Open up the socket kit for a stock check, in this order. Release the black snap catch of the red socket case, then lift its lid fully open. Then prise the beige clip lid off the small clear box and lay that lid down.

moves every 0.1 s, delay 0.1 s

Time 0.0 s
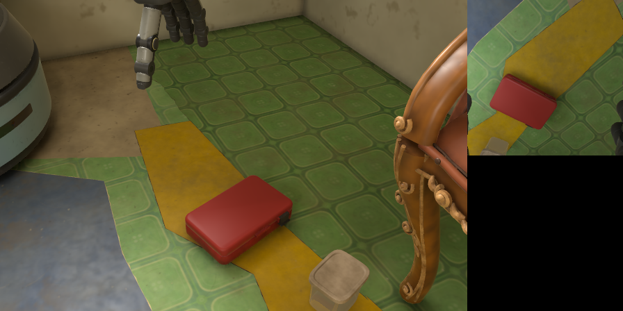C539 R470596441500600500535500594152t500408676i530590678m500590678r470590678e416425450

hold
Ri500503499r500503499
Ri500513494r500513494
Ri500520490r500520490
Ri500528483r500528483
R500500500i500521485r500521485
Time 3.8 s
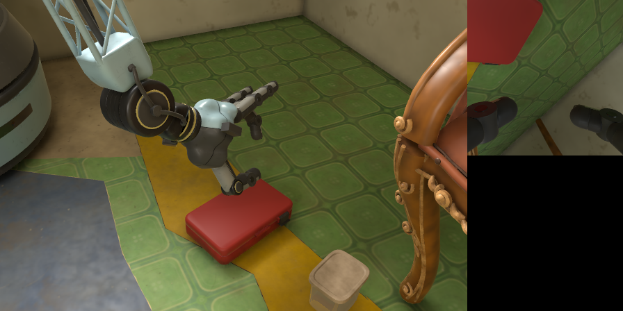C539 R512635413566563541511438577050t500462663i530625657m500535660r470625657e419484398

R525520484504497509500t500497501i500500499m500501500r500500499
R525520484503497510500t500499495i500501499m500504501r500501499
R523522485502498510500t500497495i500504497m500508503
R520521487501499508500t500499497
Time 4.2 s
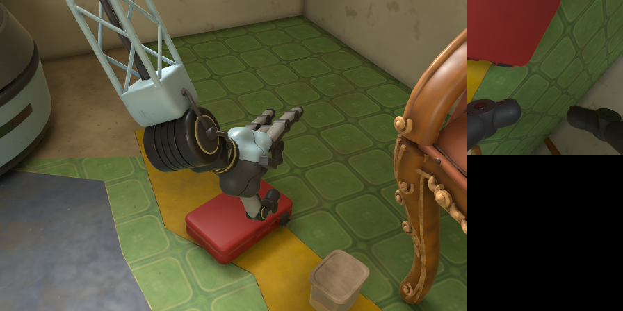C539 R522643406554568549515434574045t500464660i530621660m500532659r470624657e427500406

R514523491499500506500t500499499i500502498
R508524495498501504500t500500499
R504521499497502502500
R501515500
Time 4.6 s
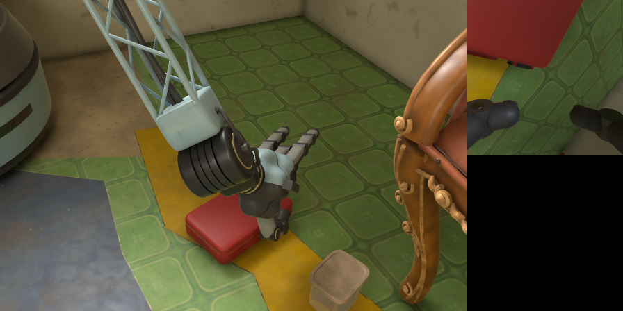C539 R527653403548573549520436574048t500463658i530625657m500534660r470624657e430515413

R500508500498501500500
hold
hold
hold
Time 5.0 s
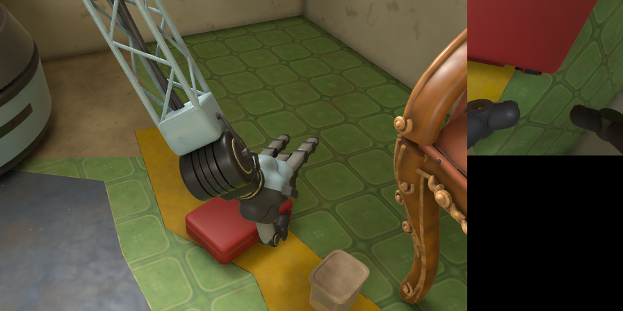C539 R527656403548574547522438575048t500464658i530625657m500534660r470624657e431518414

hold
R500505502499500501500
R500511504499501501500
R500518507498501501500
R499521507497501501500
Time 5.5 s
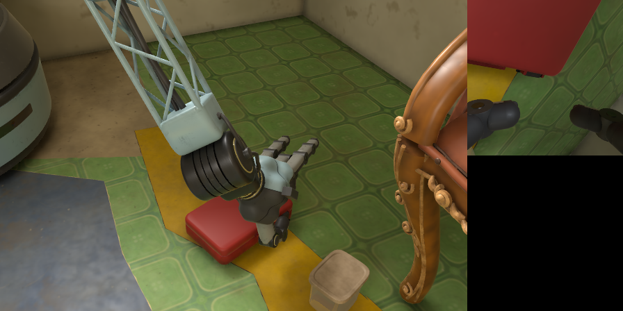C539 R527658404547575546522439576048t500464658i530625657m500534660r470624657e431520415

R498521508496501502500
R496519506496502502500
R498514503e500506502
R498512502e497507499
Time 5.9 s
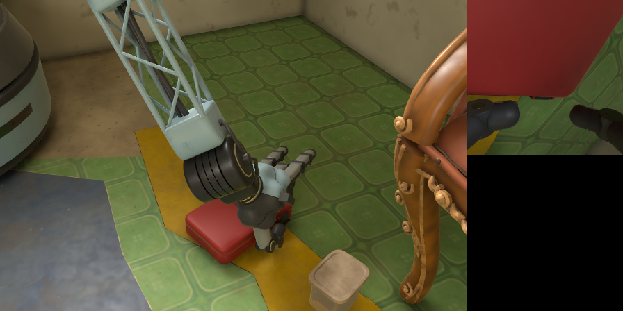C539 R526667407547578541526443578048t500463658i530625657m500534660r470624657e432524418

R499508501
R499504501
hold
R500501500
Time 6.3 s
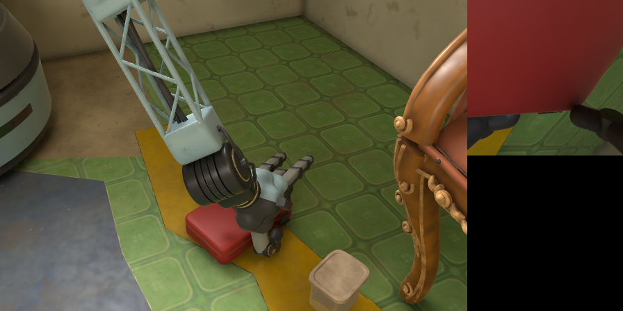C539 R526670407547578541526444578048t500463658i530625657m500535660r470624657e432527418

hold
Rm500499500
R500500501
R500499506501500500500
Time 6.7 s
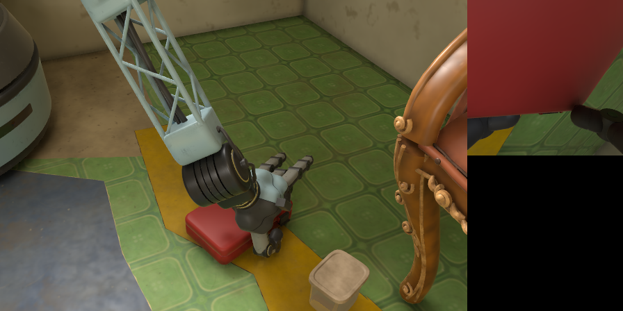C539 R526670407547578541526443578048t500464658i530625657m500535660r470624657e432527418

R501498510502500499500
R502499509501500499500
R502499505499500500500
R501501503496501502500
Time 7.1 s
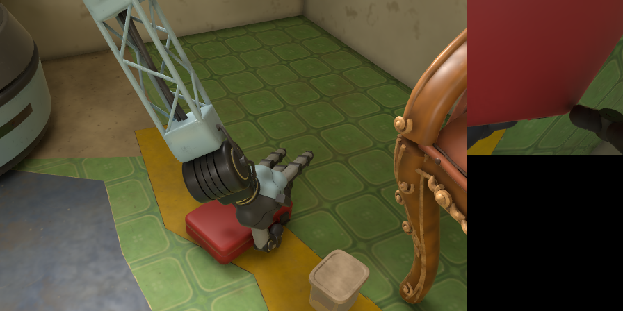C539 R526670410547577542525442578047t500464658i530625657m500534660r470624657e432526418

R501500501495502503500
R501500501496501502500
hold
hold
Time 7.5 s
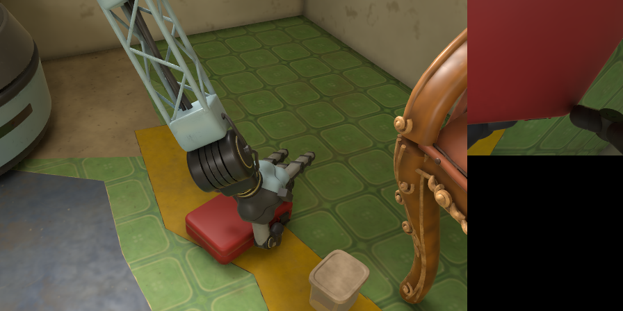C539 R527670411546581537528447580048t500463658i530625657m500535660r470624657e434523421

R500500500497500502500t500501501m500499500
R500500500495500503500t500503500i500497503m500495499r500497502
R500499500493500504500i500493506r500493506
R500499500493500504500r500492506
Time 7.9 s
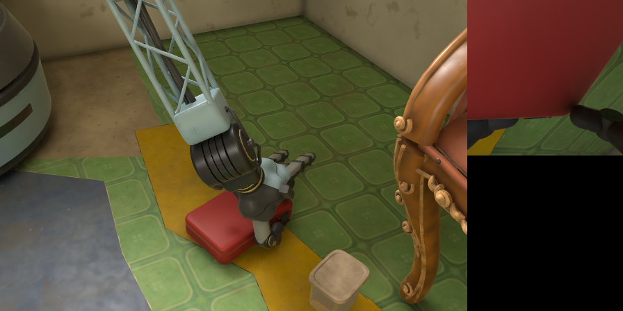C539 R527670410544583534529451582048t500464659i530624658m500535660r470622659e435522424

R500499500493499504500i500495504m500495499r500493505
R499500500493499503500t500503499i500494504m500495499r500492506
R500500500493498503500i500493505m500494499r500493505
R500499500493498503500t500505498i500492506m500492499r500493505
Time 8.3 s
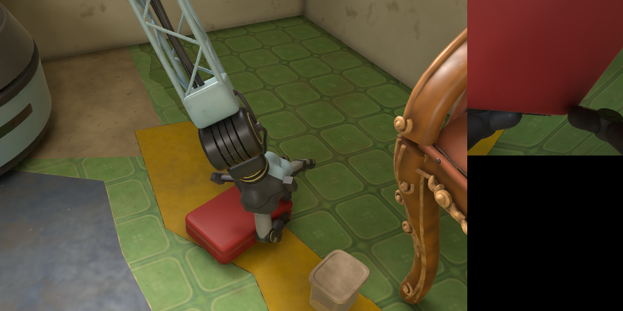C539 R526669410539588527530460587043t500466658i530615665m500532659r470613666e438518430

R500499500494498503500i500492505r500492505
R500500500494498503500t500505499i500493505m500493499r500492505
R500500500494498503500t500505499i500494503m500493499r500492504
R500500500493498503500t500505499i500494503r500493503
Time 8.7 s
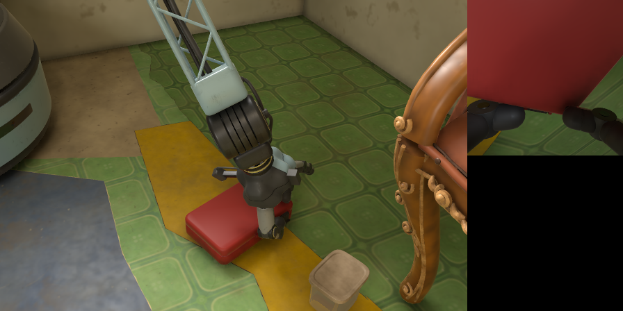C539 R527668410535591521529468590035t500469657i530606671m500527658r470604672e441516436

R500499499493498502500t500506498m500494499r500494503
R501499499494498502500t500505498i500494503m500496501
Rt500504498i500499500m500498502r500502499
R500499500t500504498i500504498r500507497
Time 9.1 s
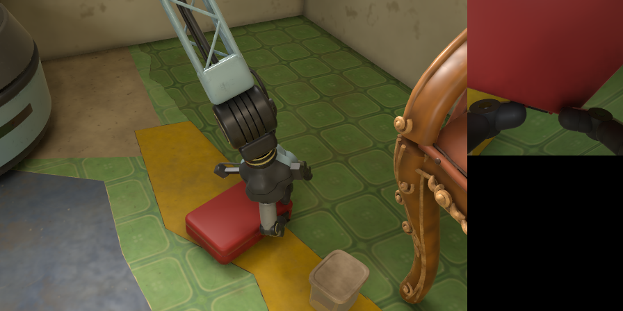C539 R527668410532594515527476593030t500470659i530600674m500523656r470597675e443515442

R500499500t500505497i500507496m500499502r500509495
Rt500505498i500506497m500498501r500507496
R500501501500502500500m500497500
R502500498503509498500t500501499i500506496m500501501r500506496
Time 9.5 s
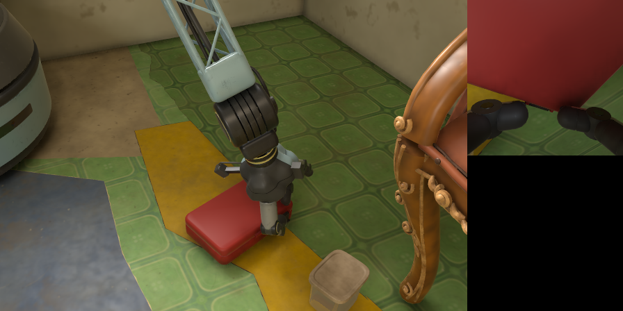C539 R527668409532594514527477593027t500472658i530606671m500522658r470606670e443515442

R503499495507515497500t500495501i500513491m500508502r500513491e495496483
R500500492511510495500t500491502i500516489m500513503r500517488
R497502491513502493500t500491501i500513490m500512502r500512491
R494504492515497492500r500507494
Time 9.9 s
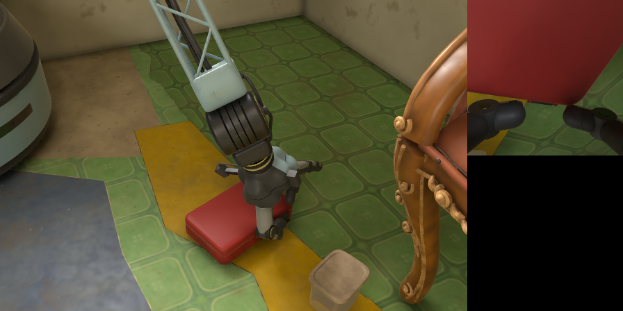C539 R527668407538590519538466586039t500467659i530620661m500530660r470621660e441514436

R496504495516495491500m500503500
R496505498513496492500t500499499
R497506501509497494500
R499504503
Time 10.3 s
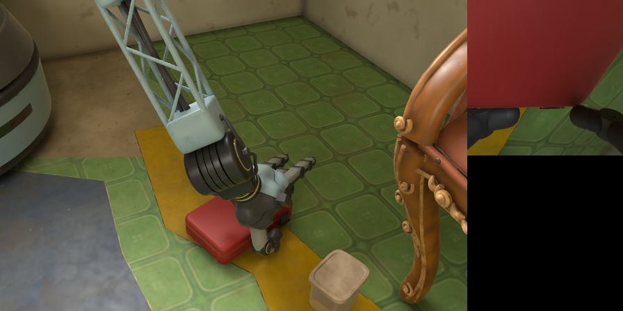C539 R526669406546581537529447579048t500463658i530624657m500534660r470625657e434522420

R500503502502499499500
hold
hold
hold
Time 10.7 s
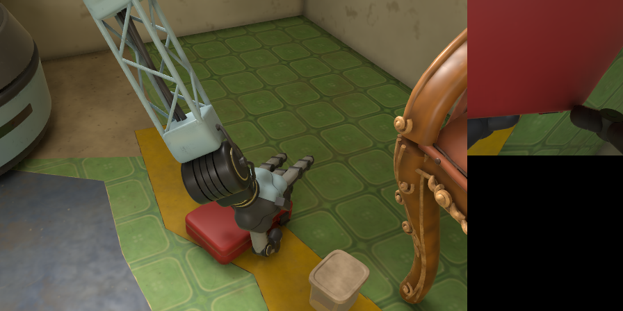C539 R526670407547579540527444578048t500463658i530624657m500535660r470625657e432526418

R501500506501499499500
R503499512502498499500
R504499511
R503499506499500500500
R502500503497501502500
